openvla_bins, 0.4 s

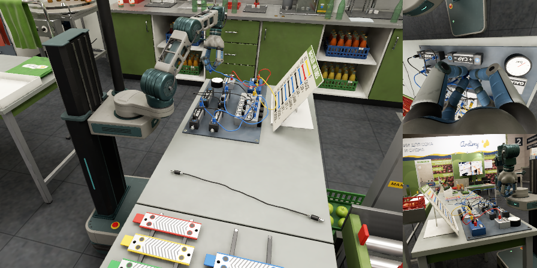R 52 -342 1447, -11 96 27, 87 -4 50, 12, tips 0 -20 156, 11 0 153, 0 11 153, -16 0 156. Base. Camera 1584, -1 -81 -59

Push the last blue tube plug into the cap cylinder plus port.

130 147 143 90 112 128 0 128 127 129 130 128 130 128 130 130 126 128 130 128 128 128
